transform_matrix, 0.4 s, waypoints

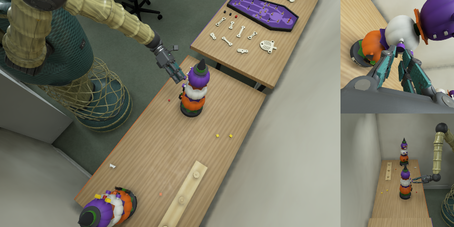R 774 -155 228, 69 -59 -41, -25 -73 64, 18. Base. Camera 809 -649 947, -7 38 -92, 99 15 -1
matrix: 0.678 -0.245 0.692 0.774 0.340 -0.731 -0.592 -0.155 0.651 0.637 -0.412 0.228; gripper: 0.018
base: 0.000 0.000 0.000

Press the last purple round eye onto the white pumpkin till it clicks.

matrix: 0.683 -0.242 0.689 0.778 0.342 -0.728 -0.594 -0.156 0.645 0.641 -0.415 0.228; gripper: 0.010
